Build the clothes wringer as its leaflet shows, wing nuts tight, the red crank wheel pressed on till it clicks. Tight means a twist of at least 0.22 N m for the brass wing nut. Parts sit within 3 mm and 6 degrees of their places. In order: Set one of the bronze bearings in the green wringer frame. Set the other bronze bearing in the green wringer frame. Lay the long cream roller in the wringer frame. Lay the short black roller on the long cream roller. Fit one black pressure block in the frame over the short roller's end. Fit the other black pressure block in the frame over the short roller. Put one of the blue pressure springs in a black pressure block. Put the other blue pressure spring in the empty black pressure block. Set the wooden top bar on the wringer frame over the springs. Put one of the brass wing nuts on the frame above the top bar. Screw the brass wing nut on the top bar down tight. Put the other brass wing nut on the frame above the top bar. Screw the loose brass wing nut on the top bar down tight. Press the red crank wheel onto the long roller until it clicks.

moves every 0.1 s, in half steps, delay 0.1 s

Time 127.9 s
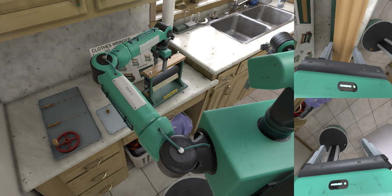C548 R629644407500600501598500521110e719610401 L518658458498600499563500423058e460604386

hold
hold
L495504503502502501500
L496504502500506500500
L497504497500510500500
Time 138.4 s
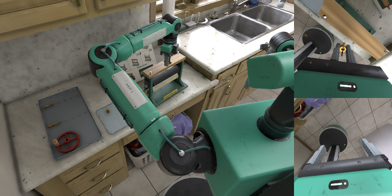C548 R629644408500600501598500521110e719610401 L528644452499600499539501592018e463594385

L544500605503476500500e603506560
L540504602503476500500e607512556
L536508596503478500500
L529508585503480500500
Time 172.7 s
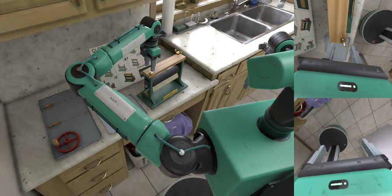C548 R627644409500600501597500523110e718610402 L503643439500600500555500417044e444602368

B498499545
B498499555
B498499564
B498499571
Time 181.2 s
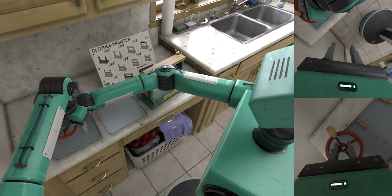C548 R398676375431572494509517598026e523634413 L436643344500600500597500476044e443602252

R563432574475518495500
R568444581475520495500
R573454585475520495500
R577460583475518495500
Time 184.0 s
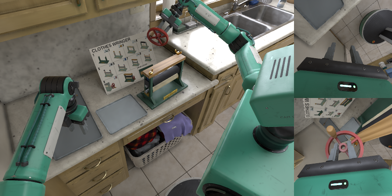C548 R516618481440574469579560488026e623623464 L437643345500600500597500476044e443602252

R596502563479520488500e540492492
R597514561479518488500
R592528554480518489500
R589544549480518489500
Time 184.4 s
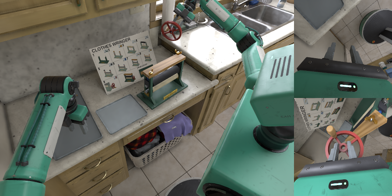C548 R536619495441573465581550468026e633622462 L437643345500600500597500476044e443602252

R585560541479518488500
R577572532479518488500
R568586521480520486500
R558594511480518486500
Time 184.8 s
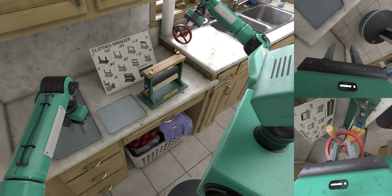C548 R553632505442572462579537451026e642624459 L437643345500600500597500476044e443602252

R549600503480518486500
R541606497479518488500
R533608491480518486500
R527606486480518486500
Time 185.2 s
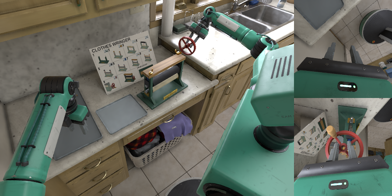C548 R563653507444572459574521436026e651627456 L437643345500600500597500476044e443602252

R520598485482516488500
R515586484483514489500
R511566486489510491500
R507542488492508494500
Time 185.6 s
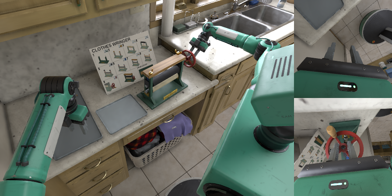C548 R568675504446571455567505426026e653629455 L437643345500600500597500476044e443602252

R505518494
R503502497
hold
hold
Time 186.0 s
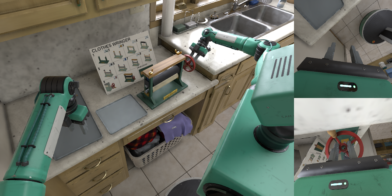C548 R568682503446571455564500423026e654629454 L437643345500600500597500476044e443602252

hold
hold
R497494495
hold
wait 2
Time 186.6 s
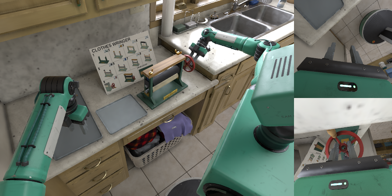C548 R568681503446571455564500424026e654629454 L437643345500600500597500476044e443602252

R494512488
R488530480500500503500
R483536476
R484528479499498502500
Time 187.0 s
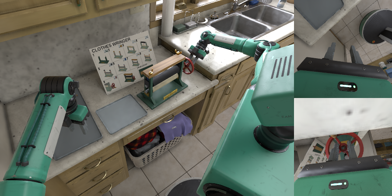C548 R566686501445570455564501423026e654630454 L437643345500600500597500476044e443602252

R484516479
R487504481
R492496488
hold
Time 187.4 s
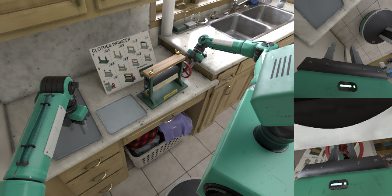C548 R563690497446570454565500424026e653631455 L437643345500600500597500476044e443602252

R500496497
hold
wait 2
R498494496
R495494493
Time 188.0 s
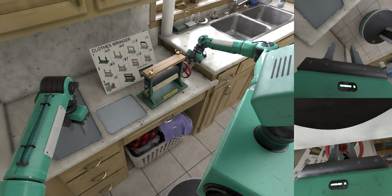C548 R562690497446570454565500424026e653631455 L437643345500600500597500476044e443602252

R493496492
R493496489
R493496489
R493494489
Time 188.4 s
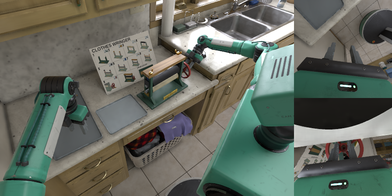C548 R561690496446570454565500424026e653631455 L437643345500600500597500476044e443602252

R490494487
R489494486
R485494483
R490494487
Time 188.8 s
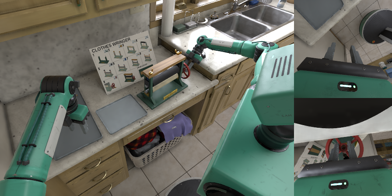C548 R560690495446571454565500424026e653631455 L437643345500600500597500476044e443602252

R493494489
R493494492
R492492491
R492492488
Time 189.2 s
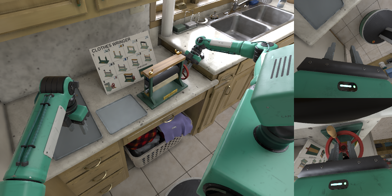C548 R558690493446570454565500424026e653631455 L437643345500600500597500476044e443602251

R492494488
R489494486
R485492483
R484492482
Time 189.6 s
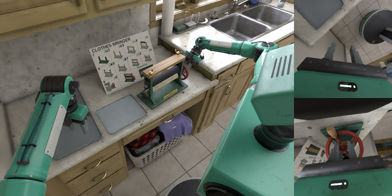C548 R557690493446571454565500424026e653631455 L437643345500600499597500476044e443602252

R482492481
R479492478
R476492475
R475494474
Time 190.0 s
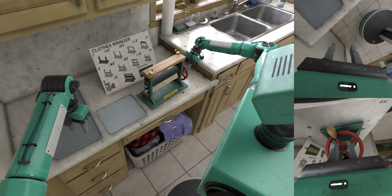C548 R556690492446571455564500423026e653631455 L437643345500600499597500476044e443602252

R475494474
R478494477
R498494496499500502500
hold
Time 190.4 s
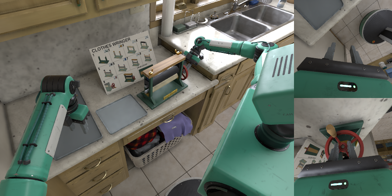C548 R556690492446572455564500423026e653631455 L437643345500600499597500476044e443602251

hold
hold
hold
hold
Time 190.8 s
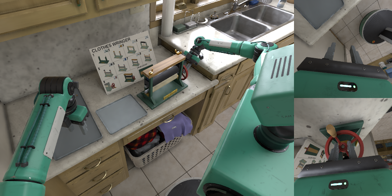C548 R556690492447572455564500424026e652631455 L437643344500600500597500476044e443602251

R498494496498498506500
R503494500
R507494503
R511494506
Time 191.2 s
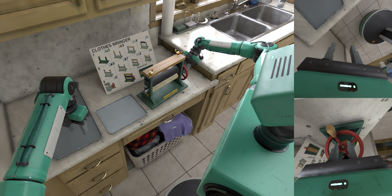C548 R556690492446570454565501424026e652631455 L437643344500600500597500476044e443602251

hold
hold
hold
hold
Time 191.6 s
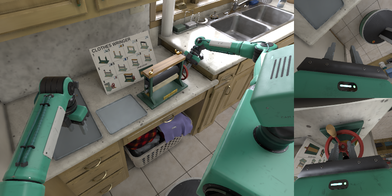C548 R556690492445570454565501424026e652631455 L437643344500600500597500476044e443602251

R506496502500500500524
hold
hold
R504494501
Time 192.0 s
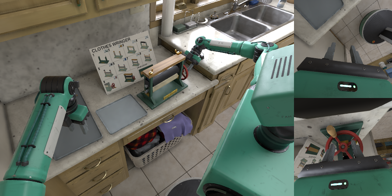C548 R557690493445570454565500424050e653631455 L437643345500600500597500476044e443602252

R515480510
R528462520
R537442527
R540430530
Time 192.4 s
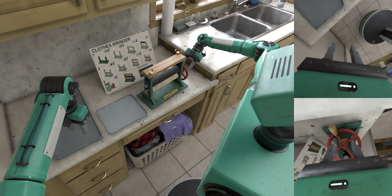C548 R561685496445570454565500424050e654630454 L437643345500600500597500476044e443602252

R531426522
R517432511
R507446503
R503462500
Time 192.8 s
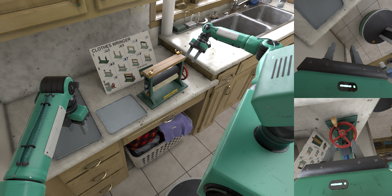C548 R566670501445570454565501424050e655628454 L437643345500600500597500476044e443602252

R501480498
R501490498
hold
hold
hold
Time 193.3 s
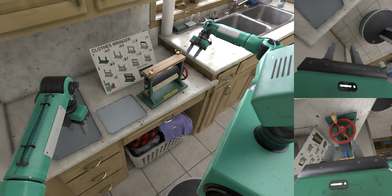C548 R567667501445570454565500424050e655627454 L437643345500600500597500476044e443602252

hold
R503498497
hold
R503498497
R503498497
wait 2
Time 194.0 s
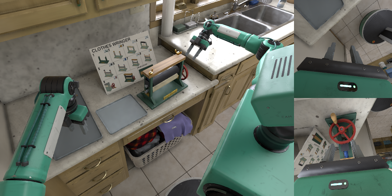C548 R567667501445570454565500424050e656627454 L437643345500600500597500476044e443602252

hold
hold
hold
hold
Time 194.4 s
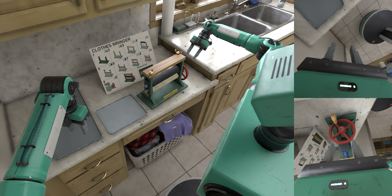C548 R567667501445570454565500424050e656627454 L437643345500600500597500476044e443602252

done
